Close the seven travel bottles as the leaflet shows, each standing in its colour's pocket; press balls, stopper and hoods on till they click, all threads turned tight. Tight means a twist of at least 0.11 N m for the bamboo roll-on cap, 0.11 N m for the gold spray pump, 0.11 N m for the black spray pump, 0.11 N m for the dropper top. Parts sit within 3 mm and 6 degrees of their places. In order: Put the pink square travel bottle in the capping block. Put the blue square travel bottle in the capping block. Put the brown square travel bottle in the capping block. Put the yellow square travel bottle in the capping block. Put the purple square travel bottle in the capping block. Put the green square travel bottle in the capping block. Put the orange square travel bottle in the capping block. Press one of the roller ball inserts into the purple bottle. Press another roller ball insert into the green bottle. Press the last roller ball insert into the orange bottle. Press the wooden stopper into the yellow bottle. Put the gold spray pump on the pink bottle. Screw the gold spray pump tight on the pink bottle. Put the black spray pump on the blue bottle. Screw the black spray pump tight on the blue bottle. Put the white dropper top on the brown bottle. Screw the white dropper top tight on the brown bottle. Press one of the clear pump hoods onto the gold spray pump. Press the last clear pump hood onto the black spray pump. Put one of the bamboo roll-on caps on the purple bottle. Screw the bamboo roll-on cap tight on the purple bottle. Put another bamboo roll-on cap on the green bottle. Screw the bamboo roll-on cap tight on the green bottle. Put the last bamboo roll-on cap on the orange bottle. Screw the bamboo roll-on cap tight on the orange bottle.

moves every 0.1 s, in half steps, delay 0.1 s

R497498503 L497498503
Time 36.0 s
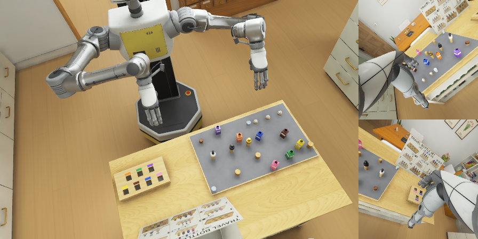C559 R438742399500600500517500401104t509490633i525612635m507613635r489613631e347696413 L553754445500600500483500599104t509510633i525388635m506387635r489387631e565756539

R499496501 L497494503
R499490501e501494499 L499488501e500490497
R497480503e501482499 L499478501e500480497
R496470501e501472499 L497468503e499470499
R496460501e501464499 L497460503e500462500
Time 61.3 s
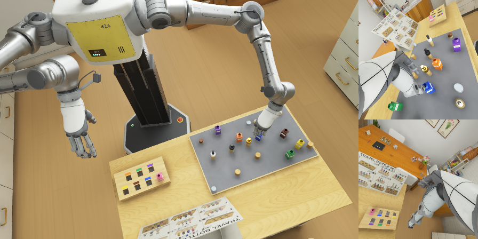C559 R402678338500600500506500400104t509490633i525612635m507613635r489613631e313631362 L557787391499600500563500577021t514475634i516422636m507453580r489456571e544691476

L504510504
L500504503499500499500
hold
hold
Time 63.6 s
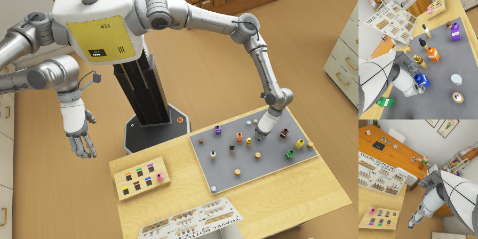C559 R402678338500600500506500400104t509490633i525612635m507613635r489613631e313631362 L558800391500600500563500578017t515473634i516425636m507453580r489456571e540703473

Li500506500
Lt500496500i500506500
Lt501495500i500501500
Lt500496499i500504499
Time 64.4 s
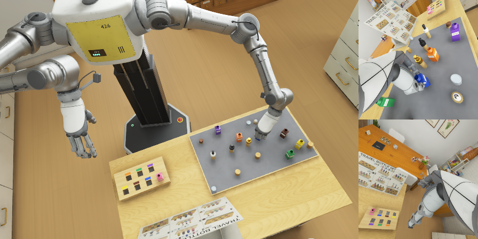C559 R402678338500600500506500400104t509490633i525612635m507613635r489613631e313631362 L558800392500600500563500578010t515468634i517431635m507453577r489456569e540703473

L497466503t501485496m500500497r500500497e511472503
L499450501t501485496m500500497r500500497
L497430500t501485496m500500497r500499497
L496416501t501485496m500500497r500499497
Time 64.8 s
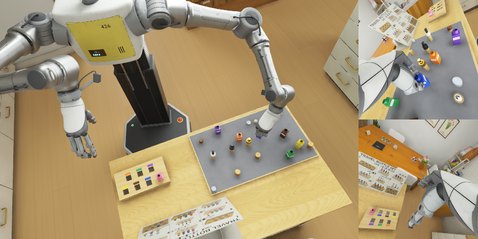C559 R402678338500600500506500400104t509490633i525612635m507613635r489613631e313631362 L558793391500600500563500578010t515468634i516432635m507453574r489456565e542697475

L496398496500498500500t501485496m500500497r500499497
L492392483500494500500t501485496m500500497r500499497e520416501
L479404457501488501500t501485496m500500497
L464426430501484501500t501485496m500499498r500499498
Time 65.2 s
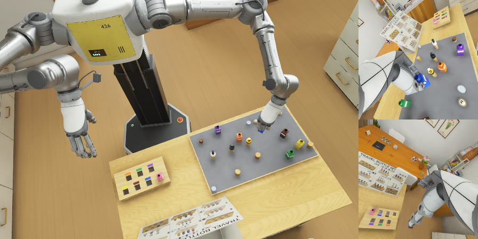C559 R402678338500600500506500400104t509490633i525612635m507613635r489613631e313631362 L557772389501600500560499580010t515468634i516432635m507453570r489454561e546681478

L449454411499480501500t501485496
L438474405499478501500t501485496m500499499
L429490410499478501500t501485496
L423494413499478499500t501485496
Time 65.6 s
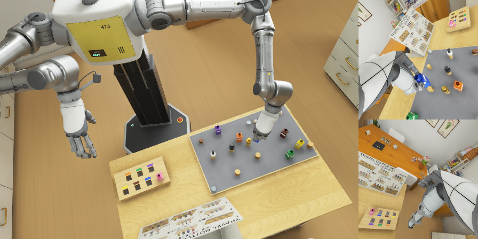C559 R402678338500600500505500400104t509490633i525612635m507613635r489613631e313631362 L547765371500600501548499588011t515468634i516432635m507452568r489454560e548674470

L415496418499480499500t501485496
L408496422497480500500t501485496
L403498426496480498500t501485496
L399500430496482498500t501485496
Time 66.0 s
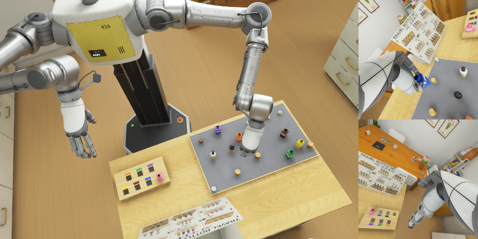C559 R402678338500600500506500400104t509490633i525612635m507613635r489613631e313631363 L530764354500600502535499594011t515468634i516432635m507451568r489454560e547680459

L396500436497482500500t501485496
L393500442497482500500t501485496
L391498449499482499500t501485496
L390498453499482499500t501485496
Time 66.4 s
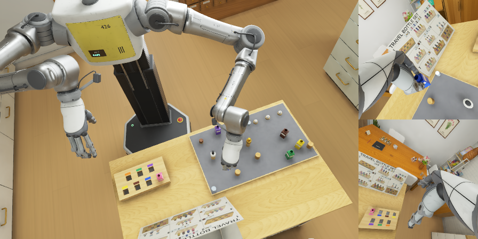C559 R402678338500600500505500400104t509490633i525612635m507613635r489613631e313631363 L509765341500600501522499597011t515468634i516432635m507451568r489454560e541699450

L388498460499482499500t501485496
L384500464500482500500t500485496
L383498470500482500500t500485496
L382498477499482499500t500485496
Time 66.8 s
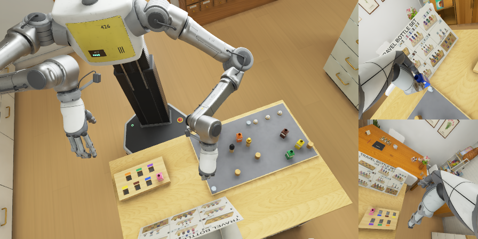C559 R402678338500600500505500400104t509490633i525612635m507613635r489613631e313631362 L486765332500600501509499600011t515468634i516432635m507451568r489454560e530715438

L382498482499482499500t500485496
L382496488499482499500t500485496
L380498495500482500500t500485496
L378498502500480500500t500485496
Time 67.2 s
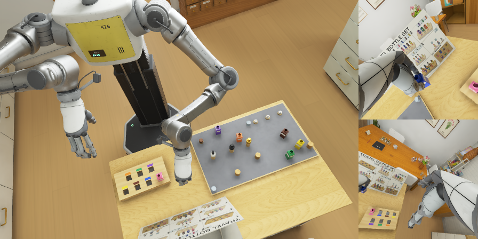C559 R402678338500600500505500400104t509490633i525612635m507613635r489613631e313631362 L462765328500600500496500600011t515468634i516432635m507451568r489454560e514728426

L379498509500480500500t500485496
L382500515500480500500t500485496
L383508525500478500500t500485496e403534467
L389520531499478499500t500485496i503516495e404532477
